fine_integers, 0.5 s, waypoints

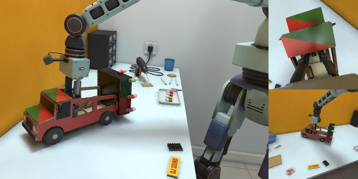R 641 -348 80, 12 1 -99, 9 -100 0, 30. Camera 908 338 433, -58 -73 -36, -80 60 6
64124,-34756,8025,-31293,-1435,-1826,3047

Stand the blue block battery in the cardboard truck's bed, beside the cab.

62229,-34942,17477,-31296,-1437,-1836,3051
